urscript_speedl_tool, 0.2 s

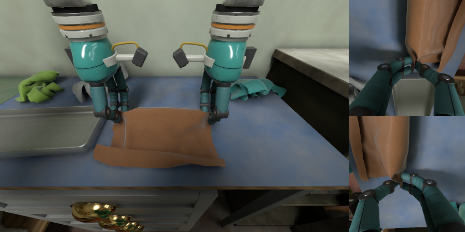R 81 186 215, 0 100 0, -1 0 100, 1, tips 0 -24 144, 12 -4 144, -12 -7 143. L -127 186 218, 1 100 2, 0 2 -100, 0, tips 0 23 144, 12 5 144, -12 5 144. Base. Head 0 43. Camera 1049, 0 68 73, 100 0 0

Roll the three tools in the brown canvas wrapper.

speedl(in_tool([-0.003, 0.000, -0.040, 0.00, 0.00, 0.00]), a=5) # right
rq_move(255) # right
set_thumb([0.000, 0.000, 0.000]) # right
set_index([0.000, 0.000, 0.000]) # right
set_middle([0.000, 0.000, 0.000]) # right
speedl(in_tool([-0.001, -0.002, -0.040, 0.00, 0.00, 0.00]), a=5) # left
rq_move(255) # left
set_thumb([0.000, 0.000, 0.000]) # left
set_index([0.000, 0.000, 0.000]) # left
set_middle([0.000, 0.000, 0.000]) # left
set_base([0.000, 0.000, 0.00])
set_head([0.00, 0.00])
